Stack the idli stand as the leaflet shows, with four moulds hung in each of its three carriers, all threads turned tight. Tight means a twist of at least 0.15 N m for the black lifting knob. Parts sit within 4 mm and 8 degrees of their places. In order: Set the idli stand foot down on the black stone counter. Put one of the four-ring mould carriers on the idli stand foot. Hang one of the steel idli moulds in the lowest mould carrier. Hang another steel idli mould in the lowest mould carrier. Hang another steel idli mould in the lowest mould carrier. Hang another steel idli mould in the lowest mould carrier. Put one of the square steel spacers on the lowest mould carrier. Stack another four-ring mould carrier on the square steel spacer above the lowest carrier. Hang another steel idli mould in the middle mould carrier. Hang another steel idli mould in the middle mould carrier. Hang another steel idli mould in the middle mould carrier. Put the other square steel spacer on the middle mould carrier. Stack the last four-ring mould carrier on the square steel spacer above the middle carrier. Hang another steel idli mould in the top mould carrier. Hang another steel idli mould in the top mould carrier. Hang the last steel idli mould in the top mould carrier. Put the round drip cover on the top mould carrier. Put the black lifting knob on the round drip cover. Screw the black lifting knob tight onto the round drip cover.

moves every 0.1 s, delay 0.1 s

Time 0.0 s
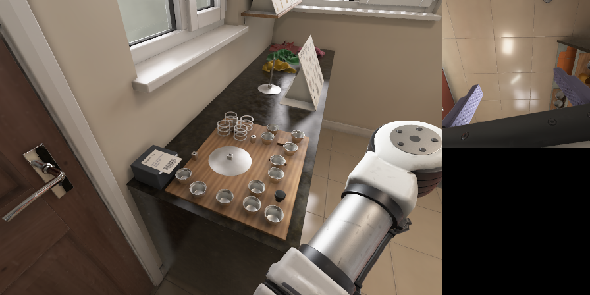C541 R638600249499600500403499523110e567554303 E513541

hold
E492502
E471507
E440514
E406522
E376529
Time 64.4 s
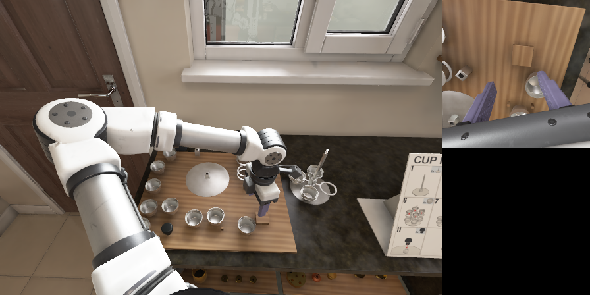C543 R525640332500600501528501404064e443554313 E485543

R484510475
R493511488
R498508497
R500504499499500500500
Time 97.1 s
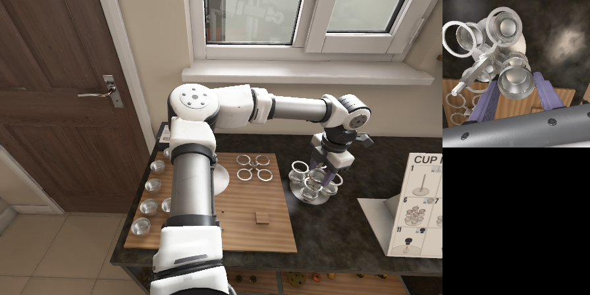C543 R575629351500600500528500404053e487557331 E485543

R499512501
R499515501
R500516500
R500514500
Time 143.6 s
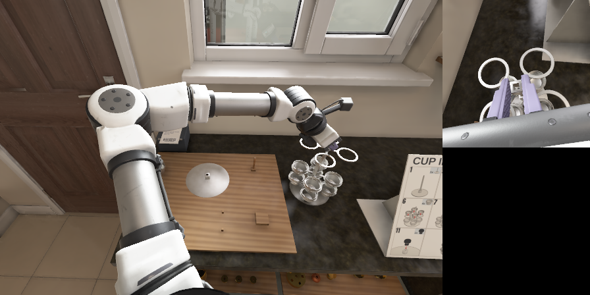C543 R583607363567571520528500404018e459553322 E485543

R500507500
R499506500
R499504500
R500502500
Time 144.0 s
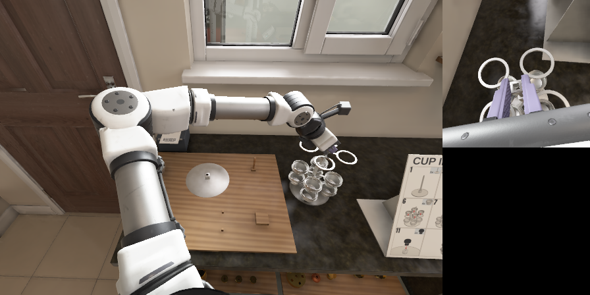C543 R583610363568571520528500404018e459555323 E485543

R500501500
hold
hold
R500502500
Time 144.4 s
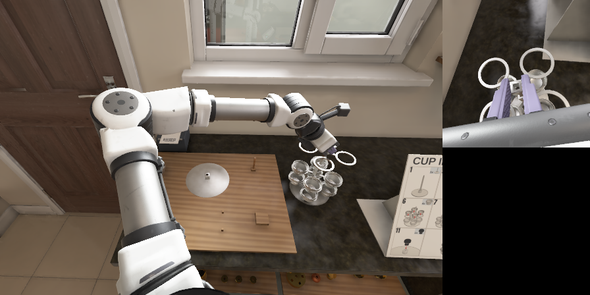C543 R583611363568571520528500404018e459555323 E485543

R500505500
R500510500
R500515500
R500519500
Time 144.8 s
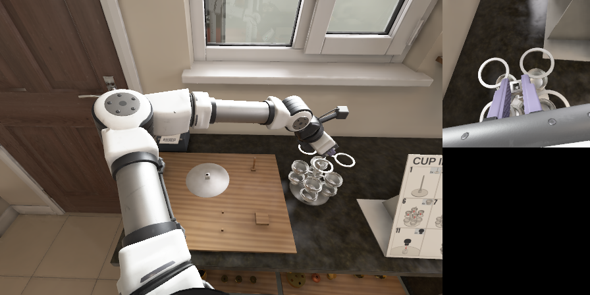C543 R583614363568571520528500404018e459556323 E485543

R500519500
R499517499
R500513499
R500508500
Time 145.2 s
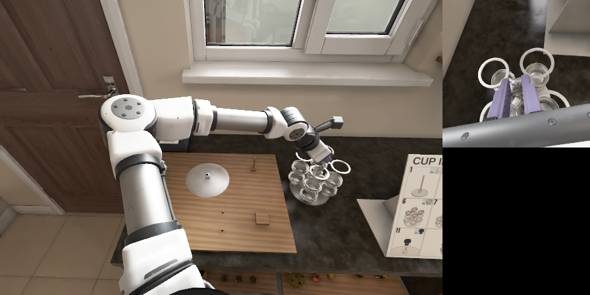C543 R583621363568571520528500404018e459559324 E485543

R500505500500500501514
R500503500
R500502500500500500500
hold
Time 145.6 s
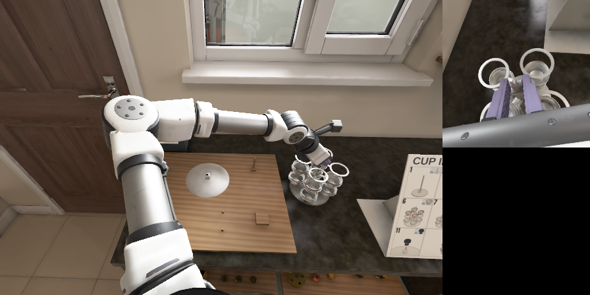C543 R583623363567571520528500404027e460559325 E485543

hold
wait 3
R496496498
R491491497
R482484495
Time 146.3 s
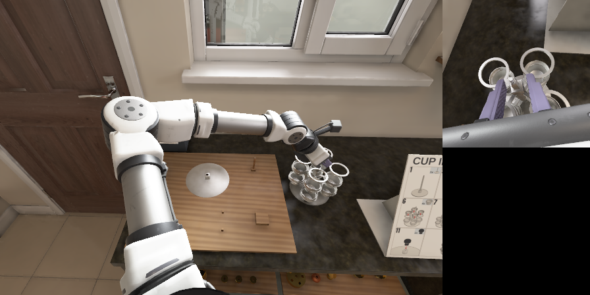C543 R583623363568571520528500404032e459560324 E485543

R474480494500500501500
R463486495499500504500
R454496497498500506500
R446506498497500508500
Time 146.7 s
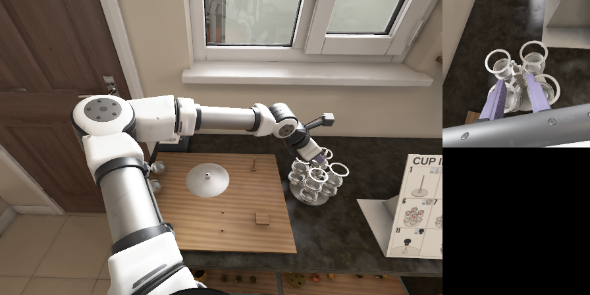C543 R572617361566572520528500404032e451556319 E485543

R441511499497500509500
R439513499497500510500
R439513499497500510532
R439513499496500511500
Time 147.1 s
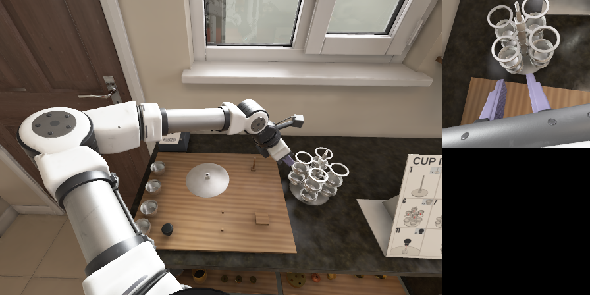C543 R549620361557580517529500404032e437556309 E485543

R439512500496500511500
R438512500497500511500
R438512500497500510500
R439512499496500510500
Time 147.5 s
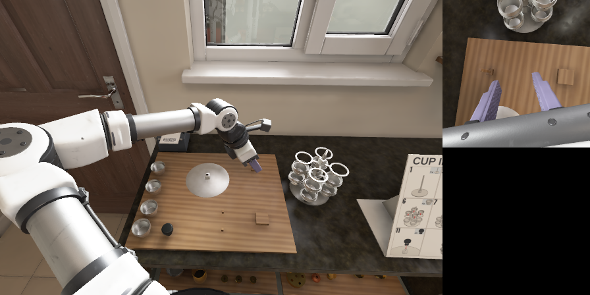C543 R524625360545588514528500404056e427556298 E485543

R439512499496500510500
R439512499497500511500e490492479
R439512499497500511500
R439511500497500511500
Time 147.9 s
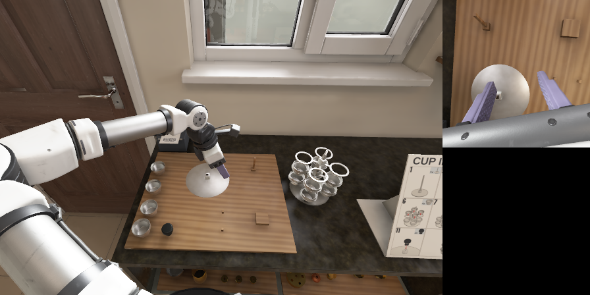C543 R499629360532594509528500404064e421555289 E485543

R438511500497500510500
R438511499497500510500
R438511499497500511500
R439510499497500511500
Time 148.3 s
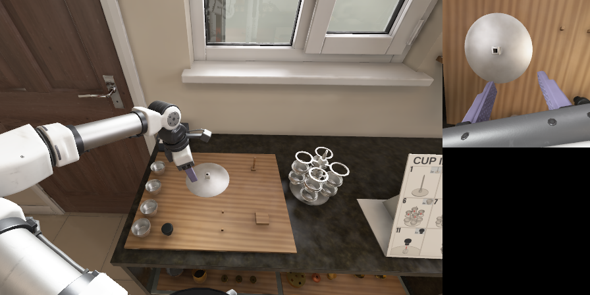C543 R474634360519598505528500404064e418553282 E485543

R440511499497500510500
R445513499497500509500
R453516499498500508500
R470516500499500506500
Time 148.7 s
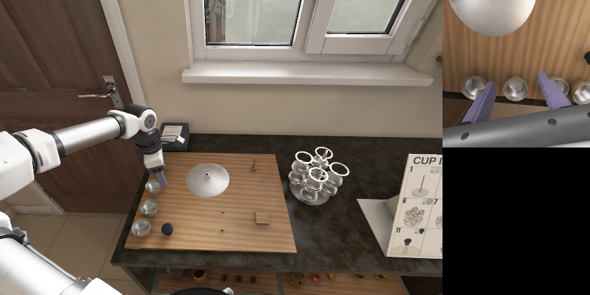C543 R450639360505600501528500404064e416553278 E485543

R486515500
R497509500
hold
hold
